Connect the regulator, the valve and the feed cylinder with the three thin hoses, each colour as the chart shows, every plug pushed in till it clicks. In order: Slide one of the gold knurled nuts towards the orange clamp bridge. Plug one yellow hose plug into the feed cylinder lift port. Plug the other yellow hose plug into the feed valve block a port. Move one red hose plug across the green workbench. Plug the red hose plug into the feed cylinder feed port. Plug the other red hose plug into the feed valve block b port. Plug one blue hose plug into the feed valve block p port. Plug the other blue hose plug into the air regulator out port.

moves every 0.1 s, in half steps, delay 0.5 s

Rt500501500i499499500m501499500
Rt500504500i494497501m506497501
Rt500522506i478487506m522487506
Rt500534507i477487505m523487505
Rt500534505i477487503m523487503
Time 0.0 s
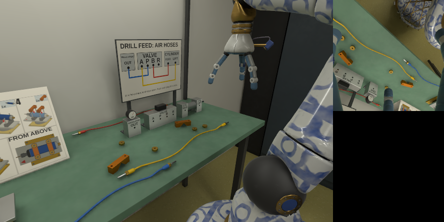C522 R558533403501600500438500421142t500418647i571541647m429541647e586494331

Rt500529501i483490500m517490500
Rt500520499i487492499m513492499
Rt500515497i489494498m511494498
Rt500512495i492495497m508495497
Rt500510495i493496497m507496497
Rt500506496i495497497m505497497
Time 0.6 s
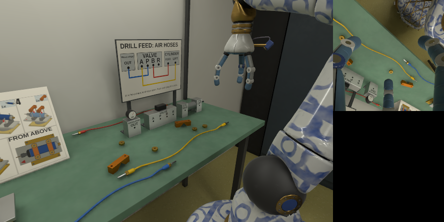C522 R558533403501600500438500421091t500450653i548528652m452528652e586494331

Rt500503498
hold
hold
B502497494
B507491480
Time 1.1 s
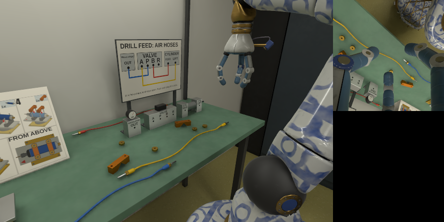C522 R558533403501600500438500421048t500476649i531518649m469518649e586494331

B512483462
B516477448
B518474443
B517476446
B514482458
B508490475
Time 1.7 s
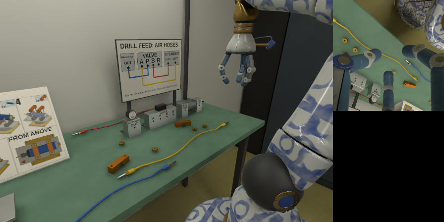C522 R561533406501600500435501424041t500479647i528516647m472516647e587494332

hold
hold
hold
hold
hold
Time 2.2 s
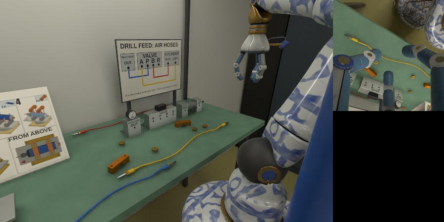C522 R579533419500600500423500436041t500479647i528516647m472516647e591494341

hold
R500500500500502500500
R496496501502506500500
R490492502504514497500
R485488505508526497500
R481486507510536496500
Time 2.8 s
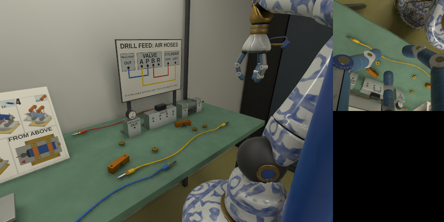C522 R580533419501600500422500437041t500479647i528516647m472516647e592494342

R473482509511546496500
R466484512513556496500
R461486519516564497500
R456492524516570499500
R451500531516576501500e432482504
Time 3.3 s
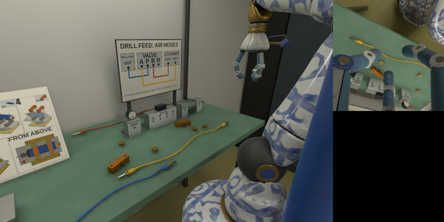C522 R578532419502600503416503445041t500479647i528516647m472516647e589492341

R448512538518582501500e423484512
R449524546519586503500e425488521
R452538551517588507500e431494533
R455552557516590511500e435498544
R460566560517594513500
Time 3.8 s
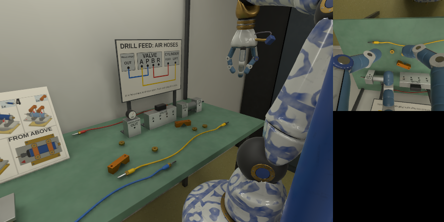C522 R568528425510599513401510503041t500479647i528516647m472516647e572487339

R466580563515596514500
R474590559511594516500e459510568
R481598556509592519500e474514570
R491602550507592519500e486518570
R493602544507588517500e494522568
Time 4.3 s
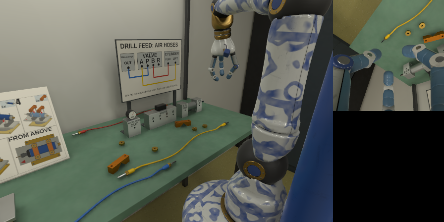C522 R556535436518597517427502569041t500479647i528516647m472516647e557485346

R499600539505584517500e503524564
R502594532503580518500e509524561
R503586526501574518500e514522554
R503576520499566516500e518520546
R504564513498556514500e519520537
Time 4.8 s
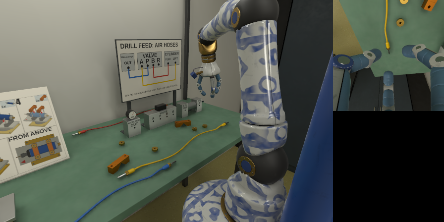C522 R550560452517598510505489599041t500479647i528516647m472516647e547489365

R502552510500546510500e517516527
R501538506499534508500e514512520
R503524504499522506500e511508514
R502512502499512504500e507504507
hold
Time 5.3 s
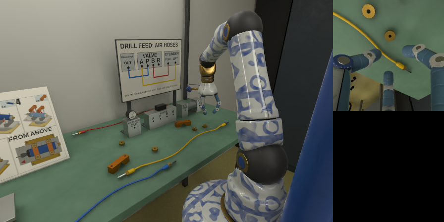C522 R550586460505600501574495568041t500479647i528516647m472516647e550496383

R498500500
hold
hold
R493516497
R487532494
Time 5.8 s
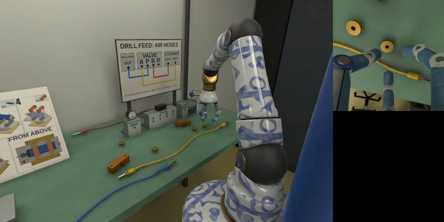C522 R551594461500600500587500549041t500479647i528516647m472516647e552498387

R489538496
R496534499502500500500
R500528498
R500520498
R500510500
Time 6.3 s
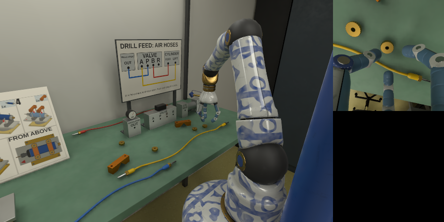C522 R550595461500600500587500549041t500479647i528516647m472516647e552499387

hold
hold
R500498500
R500496500m501500500
hold
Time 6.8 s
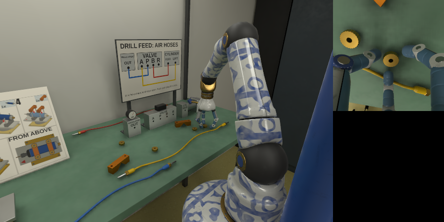C522 R548603460500600500587500549041t500479647i528516647m472516647e551500389

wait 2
Ri494497502m506496502
Ri490495499m509494499
Ri490494498m510494498
Ri488493496m512493496
Ri489494497m511494497
Ri490494497m510495497
